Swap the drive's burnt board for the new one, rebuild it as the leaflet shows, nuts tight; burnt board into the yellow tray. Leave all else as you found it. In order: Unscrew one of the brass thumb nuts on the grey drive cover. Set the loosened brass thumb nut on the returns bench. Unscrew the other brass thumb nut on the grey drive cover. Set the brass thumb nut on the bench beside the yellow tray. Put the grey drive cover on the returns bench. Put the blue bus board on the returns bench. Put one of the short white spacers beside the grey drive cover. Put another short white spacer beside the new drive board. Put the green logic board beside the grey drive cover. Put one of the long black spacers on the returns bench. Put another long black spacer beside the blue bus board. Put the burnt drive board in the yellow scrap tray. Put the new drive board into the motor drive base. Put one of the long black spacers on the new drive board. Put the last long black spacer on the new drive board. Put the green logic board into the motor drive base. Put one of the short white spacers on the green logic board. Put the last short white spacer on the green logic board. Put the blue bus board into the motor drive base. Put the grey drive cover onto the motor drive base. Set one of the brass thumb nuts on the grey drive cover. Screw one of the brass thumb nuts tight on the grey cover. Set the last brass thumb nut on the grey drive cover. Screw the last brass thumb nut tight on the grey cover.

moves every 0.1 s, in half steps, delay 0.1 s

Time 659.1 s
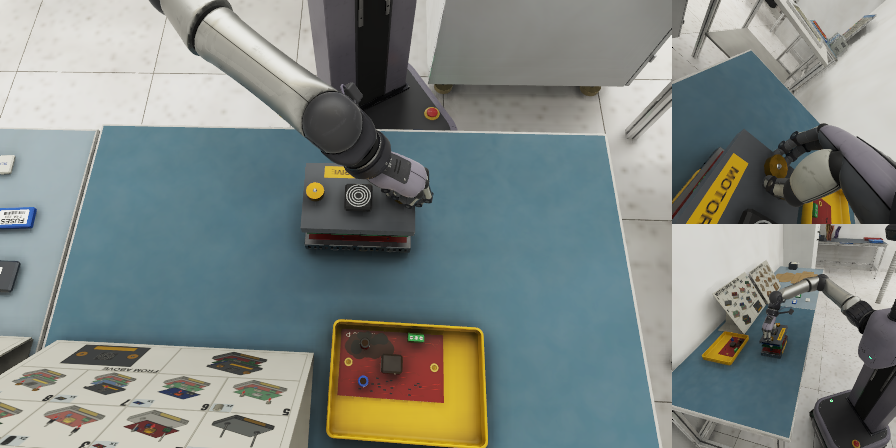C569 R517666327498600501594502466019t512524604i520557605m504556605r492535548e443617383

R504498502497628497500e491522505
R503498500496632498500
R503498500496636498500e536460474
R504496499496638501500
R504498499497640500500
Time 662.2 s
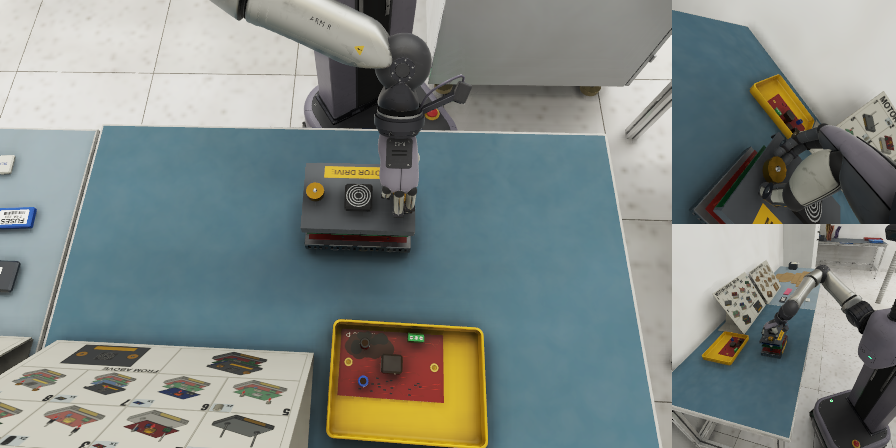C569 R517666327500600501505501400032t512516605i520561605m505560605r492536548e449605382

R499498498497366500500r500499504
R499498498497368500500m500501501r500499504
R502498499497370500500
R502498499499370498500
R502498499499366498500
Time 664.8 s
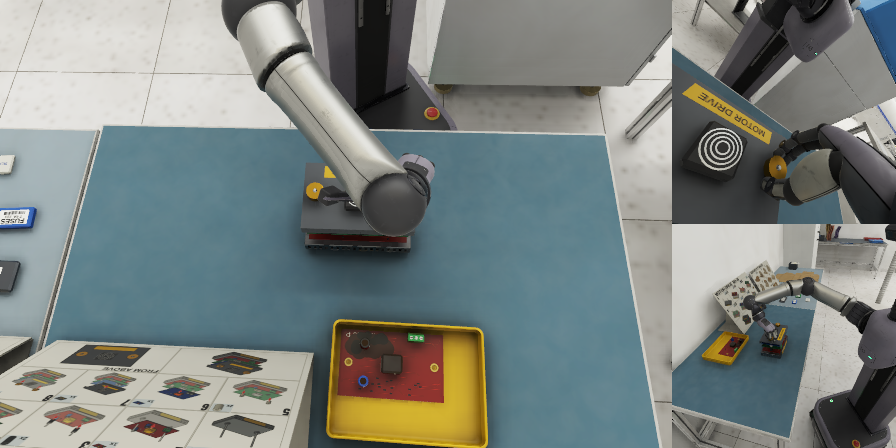C569 R518666327500600500541500591023t513522605i520558605m505557605r492534555e472612365

R500498503500512500500t501511497m500493498r500500497
R500498503500528500500t501512497i499492498e473508508
R500498503498558501500r500500498
R500498503498588501500t502513496r500500498
R500498500500612500500t503514495m499493497r500500498
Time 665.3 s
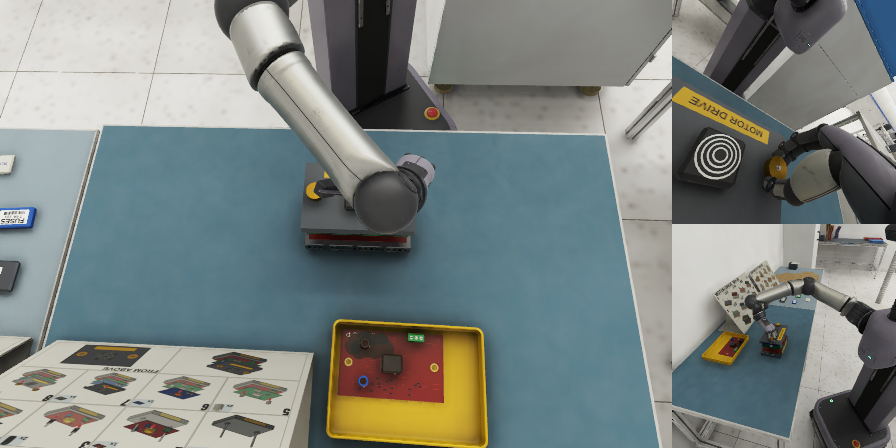C569 R517666327500600500559500581020t511523604i520556605m505556605r492534552e465613368

R500498500499626498500t504516495i499491498m499492497r500500498
R500498500499634498500t504516495r500500498
R500498503500636497500r500500498
R501498502500634497500i498490497r500501498e418532564
R503498503499632496500i498489497
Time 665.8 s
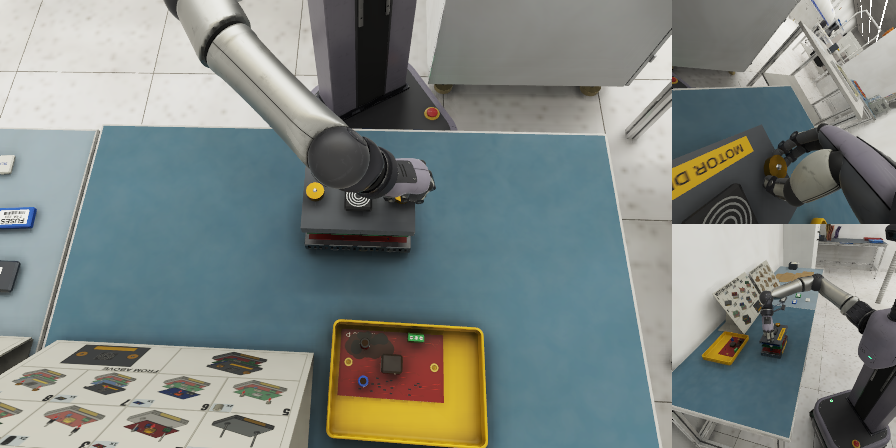C569 R517666327498600500599502515019t512525604i521557606m505556605r492534549e449614377

R504498502497628497500
R504498502497626497500e468526528
R504498502497626497500r499501499e488514511
R504498502497628497500
R503498500496632498500e528460481
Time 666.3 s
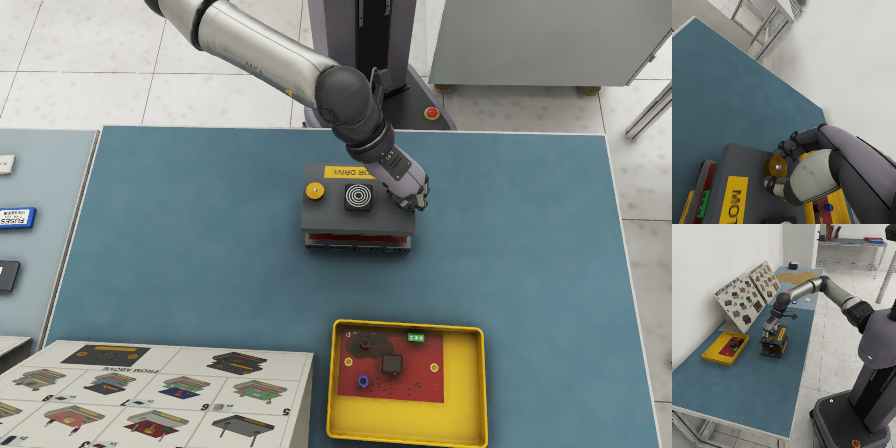C569 R517666327499600501573502432019t512524604i521556605m504555605r492535548e440619385

R503498500497634500500
R503498500497636500500
R503498500496636501500
R502498499496638501500
R502498499497638503500
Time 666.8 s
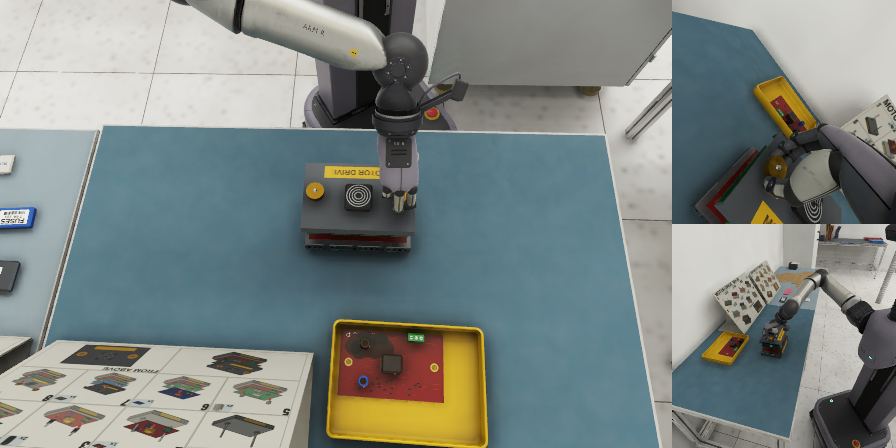C569 R517666327500600501480501402019t512524604i521556605m505555605r491536547e456603377

R502498499498638501500
R502498499498636501500t506517495i498492497
R503498500498630501500e598492467
R503498500498620501500
R503498500498594501500e569496485
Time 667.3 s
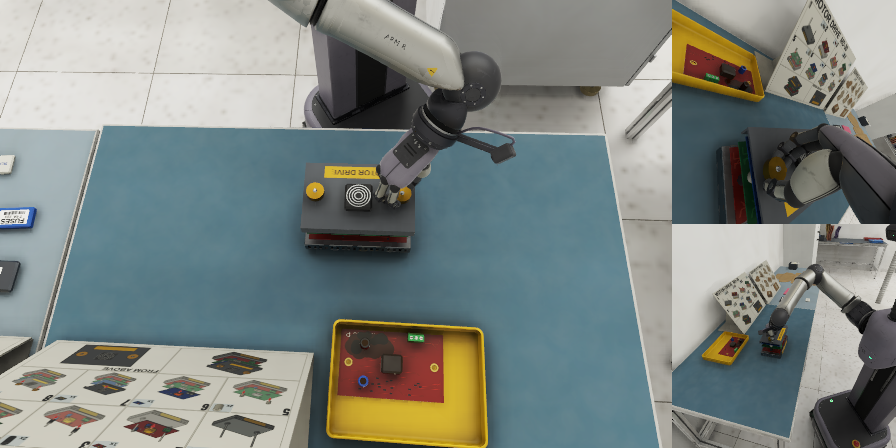C569 R517666327500600500413500451019t510522604i520554605m505554605r491536547e475597371

R503496500500564500500e554488498
R501496502500536500500t510518495i498493498m500494498
R500496500
hold
hold
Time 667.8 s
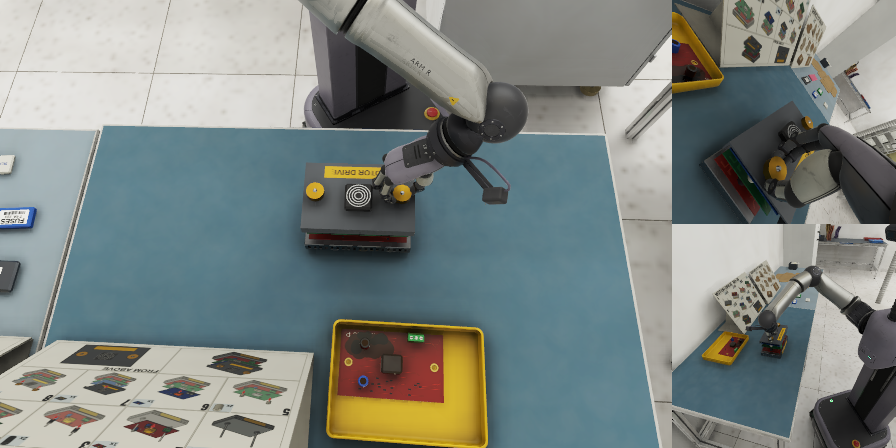C569 R517666327500600500400500494019t509523604i520555605m505555605r491536547e485596370

Rt512518495
hold
Rt508511498i499495499m500496499
Rt501502500i500499500m500499500
Rt499499500i500501500m500501500
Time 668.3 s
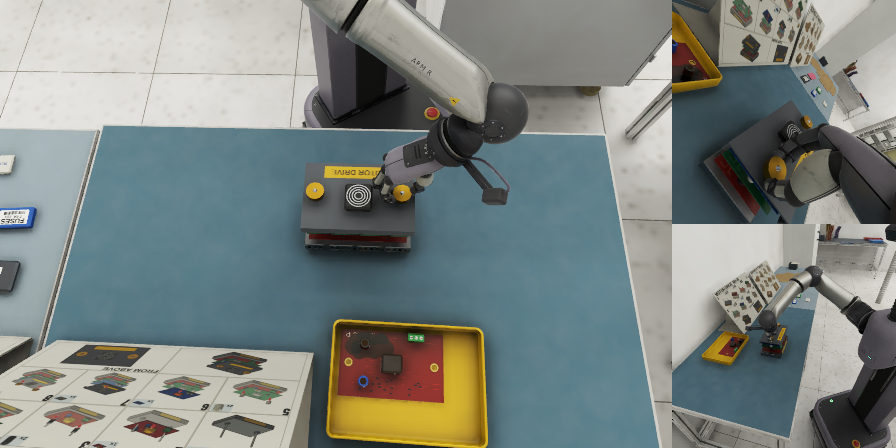C569 R517666327500600500400500494019t509523604i520555605m505555605r491536547e485596370

Rt500498500i500502500m500503500
Rt501497500i500504500m500504500
R501498502t502494500i500507500m500507500r500499501
Rt504494500i500505500r500499504
Rt504496500i500504500r501498505
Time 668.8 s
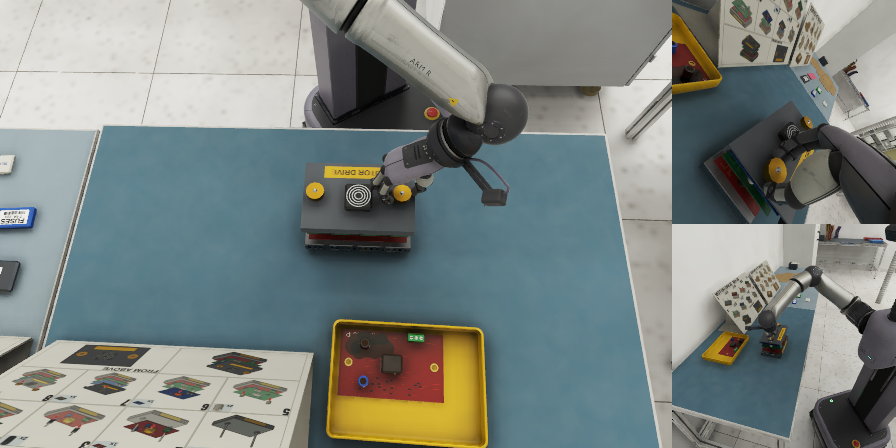C569 R517665327500600500400500495028t508519604i520559605m505559605r491536547e485596370

Rt503499500r501499506
hold
R501498502r500500504
R501496502
hold
